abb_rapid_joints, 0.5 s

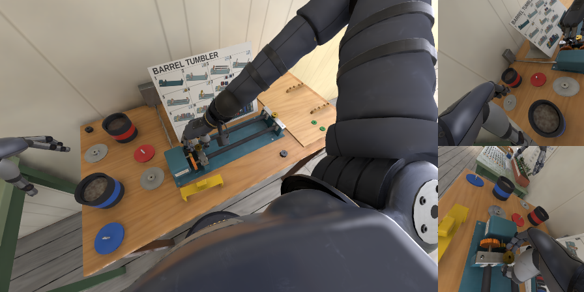R joints 123 33 -146 129 49 -13 54, 400 -79 922, 0 0 -100, 41 91 0, 34, tips 15 22 124, 24 71 126, 6 71 125, -10 41 66, -22 39 59. L joints 62 87 -52 129 87 -63 13, 430 301 1040, 0 0 -100, -87 50 0, 96, tips 15 12 123, 21 -106 124, 4 -106 125, -13 -107 122, -28 -104 102. Torso joints 690. Base. Camera 112 -29 1387, 47 -22 -85, -43 -90 0
T_ROB_R: MoveAbsJ [123.5,33.4,-146.2,128.9,49.3,-13.1,54.0], vmax, fine, tool0;
T_ROB_R: g_MoveTo 34.1;
T_ROB_R: Set_thumb [15.1,22.3,124.3];
T_ROB_R: Set_index [24.0,71.5,125.5];
T_ROB_R: Set_middle [6.4,71.3,125.5];
T_ROB_R: Set_ring [-9.8,40.5,66.3];
T_ROB_R: Set_little [-21.6,38.6,59.5];
T_ROB_L: MoveAbsJ [62.0,87.0,-51.9,128.6,87.5,-62.6,12.8], vmax, fine, tool0;
T_ROB_L: g_MoveTo 96.0;
T_ROB_L: Set_thumb [15.1,12.0,123.1];
T_ROB_L: Set_index [21.1,-105.7,124.2];
T_ROB_L: Set_middle [4.0,-106.2,125.3];
T_ROB_L: Set_ring [-12.5,-106.9,121.6];
T_ROB_L: Set_little [-28.1,-104.4,102.2];
Set_torso [690.4];
Set_base [0.0,0.0,0.0];

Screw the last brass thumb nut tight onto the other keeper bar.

T_ROB_R: MoveAbsJ [120.5,36.0,-142.2,124.3,102.0,-13.2,-10.2], vmax, fine, tool0;
T_ROB_R: g_MoveTo 34.2;
T_ROB_R: Set_thumb [15.0,22.5,124.3];
T_ROB_R: Set_index [24.0,70.8,125.8];
T_ROB_R: Set_little [-21.4,38.6,59.6];
T_ROB_L: MoveAbsJ [62.1,86.9,-51.8,128.6,87.5,-62.7,12.8], vmax, fine, tool0;
